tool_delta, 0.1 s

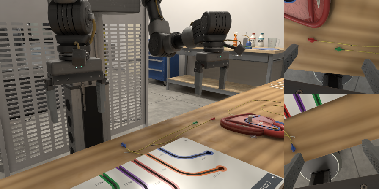R -146 182 515, 0 100 -1, -82 0 -57, 100. L 228 189 765, 0 100 0, -81 0 -58, 110. Camera 321, 0 26 96, 100 0 0

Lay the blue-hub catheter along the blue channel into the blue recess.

R491467515500503504488 L500500500
